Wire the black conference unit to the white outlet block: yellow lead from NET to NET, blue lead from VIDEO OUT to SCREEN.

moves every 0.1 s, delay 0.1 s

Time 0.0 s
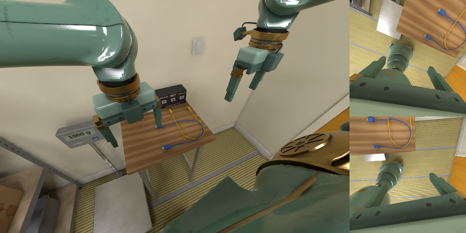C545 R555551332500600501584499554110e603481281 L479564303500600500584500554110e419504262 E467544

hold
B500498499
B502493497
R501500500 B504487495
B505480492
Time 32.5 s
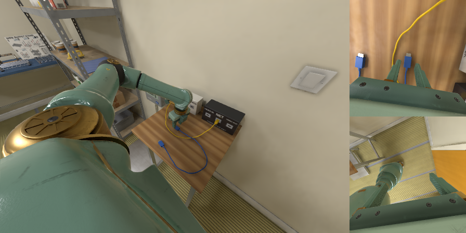C545 R607551197501600500565499424110e564481142 L507630369489599513577500563036e446546356 E549545

hold
hold
L500507500500501500500
L500515500500502500500
L500518499e509503502
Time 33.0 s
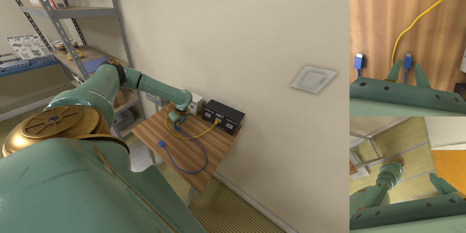C545 R607551197501600500565499424110e564481142 L507633369489599513578500562036e447547356 E549545

L500515500e506504501
L500509500e503504500
L499504500500500500464e502502500
L500501499
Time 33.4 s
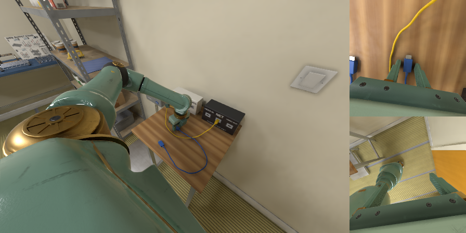C545 R607551197501600500565499424110e564481142 L507637369489599513579500562028e449548357 E549545

hold
hold
L500498500
L500489500
L500477500
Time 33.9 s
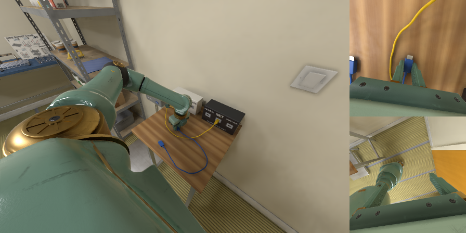C545 R607550197501600500565499424110e564481142 L507636369489599513579500562020e449547357 E549545

L502465499500501500500
L507460497500505500500
L520464492500514501500
L535472487500523501500
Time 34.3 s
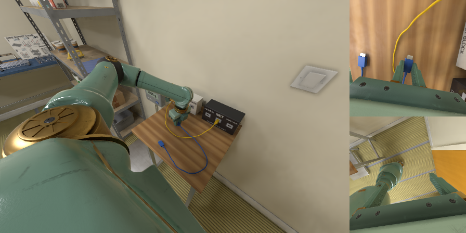C545 R607550197501600500565499424110e564481142 L509622368491599514582499558020e447542357 E549545

L545485483500529501500
L550494481500533500500
L551500481500534499500
L551501480500534499500
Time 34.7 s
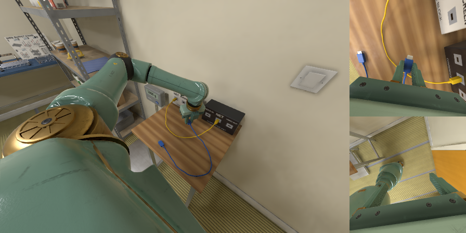C545 R607551197501600500565499424110e564481142 L528617361496598517598501518020e462542358 E549545

L551502480499534499500
L551501480500534499500
L551501480500535499500
L551502481500534499500
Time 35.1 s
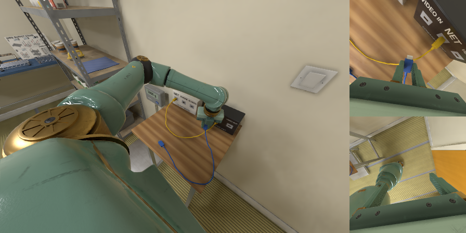C545 R607550197501600500565499424110e564481142 L549617353505599516595501469020e479545356 E549545

L548506490500528499500
L544511500500522499500
L533513509500513499500
L522512513500506499500
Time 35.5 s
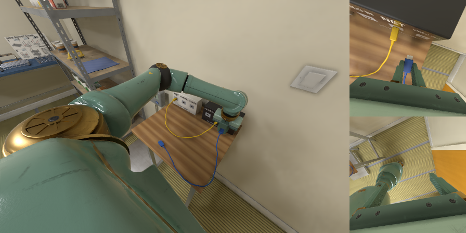C545 R607550197501600500565499424110e564481142 L569620349510599513577500436020e493550351 E549545

L510508510
L503503505
hold
hold
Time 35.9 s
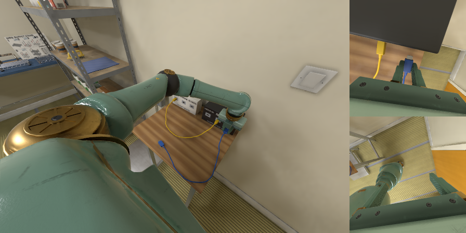C545 R607550197501600500565499424110e564481142 L573623352511599512575500434020e495552350 E549545

L504500505501500500500
L507500510
L508499510
L506499507
